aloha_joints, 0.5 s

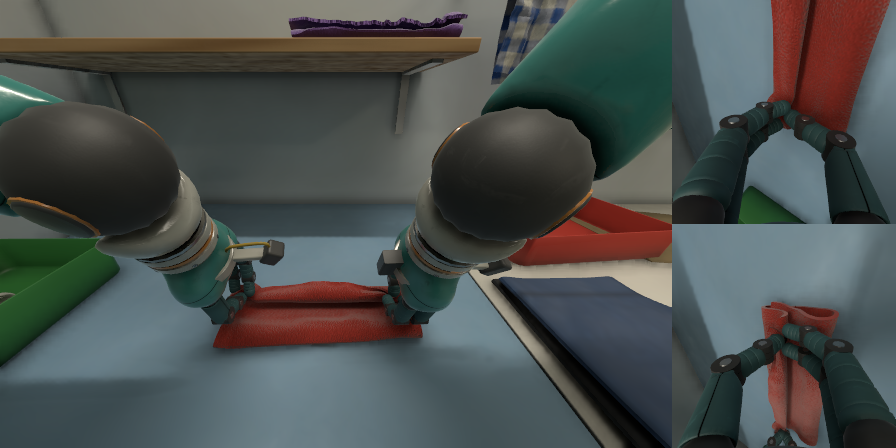R joints 107 35 -125 118 -137 52 126, 434 -86 43, 47 3 -88, -88 -5 -47, 0, tips 0 -8 145, 12 6 147, -12 5 146. L joints 76 52 -91 121 -141 74 -79, 438 139 46, 48 2 -88, -88 -5 -48, 0, tips 0 9 146, 12 -1 146, -12 -7 148. Torso joints 485. Base. Head 0 29. Camera 199 0 288, 88 0 -48, 0 -100 0
[1.327, 0.907, -1.583, 2.113, -2.454, 1.296, -1.380, 0.00, 0.000, 0.009, 0.146, 0.012, -0.001, 0.146, -0.012, -0.007, 0.148, 1.871, 0.616, -2.178, 2.051, -2.384, 0.907, 2.193, 0.00, 0.000, -0.008, 0.145, 0.012, 0.006, 0.147, -0.012, 0.005, 0.146, 0.485, 0.000, 0.000, 0.000, -0.001, 0.501]

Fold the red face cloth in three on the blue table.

[1.308, 0.902, -1.594, 2.129, -2.502, 1.309, -1.352, 0.00, 0.000, 0.000, 0.142, 0.012, 0.002, 0.144, -0.012, 0.002, 0.144, 1.847, 0.608, -2.174, 2.065, -2.430, 0.945, 2.227, 0.00, 0.000, -0.002, 0.142, 0.012, 0.000, 0.144, -0.012, 0.000, 0.144, 0.485, 0.000, 0.000, 0.000, 0.000, 0.502]
